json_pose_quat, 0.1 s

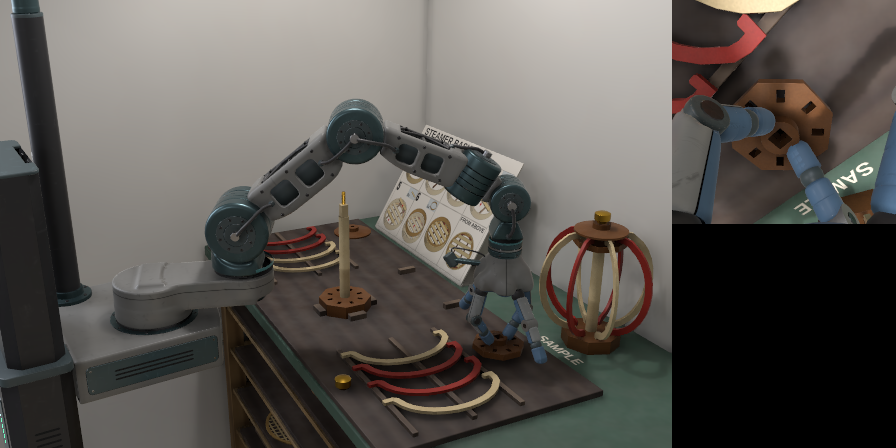R 611 -308 49, 0 0 -100, 100 -8 0, 22, tips 0 -24 157, 117 0 144, 0 17 157, -117 0 144. Base. Camera -287 -1317 753, 45 82 -35, 87 -49 -2
{"arm": {"position": [0.611, -0.308, 0.049], "rotation": [0.000, -0.735, -0.678, 0.001], "gripper": 0.022, "thumb": [0.000, -0.024, 0.157], "index": [0.117, 0.000, 0.144], "middle": [0.000, 0.017, 0.157], "ring": [-0.117, 0.000, 0.144]}, "base": [0.000, 0.000, 0.000]}

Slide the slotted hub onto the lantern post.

{"arm": {"position": [0.610, -0.306, 0.081], "gripper": 0.007, "thumb": [0.000, -0.015, 0.153], "index": [0.110, 0.000, 0.149], "middle": [0.000, 0.004, 0.150], "ring": [-0.110, 0.000, 0.149]}}
